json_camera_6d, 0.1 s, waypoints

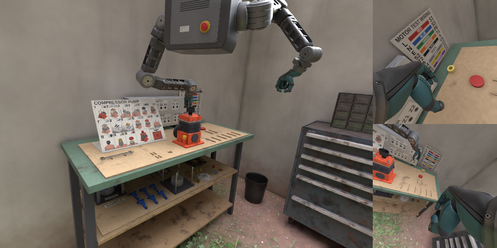R 535 -170 1008, -7 97 24, -30 -25 92, 7, tips 17 31 106, 18 62 107, 7 44 74, -10 40 66. L 22 -119 1485, -6 97 24, 14 25 -96, 54, tips 15 -12 124, 24 -81 126, 7 -81 125, -10 -40 66. Base. Camera 425, 6 -97 -24
{"right": {"position": [0.535, -0.170, 1.008], "rotation": [-0.951, 0.009, -0.310, -0.302, -0.250, 0.920], "gripper": 0.007, "thumb": [0.017, 0.031, 0.106], "index": [0.018, 0.062, 0.107], "middle": [0.007, 0.044, 0.074], "ring": [-0.010, 0.040, 0.066]}, "left": {"position": [0.022, -0.119, 1.485], "rotation": [0.989, 0.021, 0.148, 0.139, 0.245, -0.960], "gripper": 0.054, "thumb": [0.015, -0.012, 0.124], "index": [0.024, -0.081, 0.126], "middle": [0.007, -0.081, 0.125], "ring": [-0.010, -0.040, 0.066]}, "base": [0.000, 0.000, 0.000]}

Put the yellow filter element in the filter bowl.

{"right": {"position": [0.535, -0.170, 1.008], "rotation": [-0.951, 0.006, -0.308, -0.299, -0.253, 0.920], "gripper": 0.007, "thumb": [0.016, 0.032, 0.106], "index": [0.018, 0.062, 0.107], "middle": [0.007, 0.044, 0.073], "ring": [-0.010, 0.041, 0.065]}, "left": {"position": [0.028, -0.111, 1.516], "rotation": [0.996, 0.039, 0.080, 0.068, 0.244, -0.967], "gripper": 0.054, "thumb": [0.015, -0.012, 0.124], "index": [0.024, -0.081, 0.126], "middle": [0.006, -0.081, 0.125], "ring": [-0.010, -0.041, 0.065]}, "base": [0.000, 0.000, 0.000]}
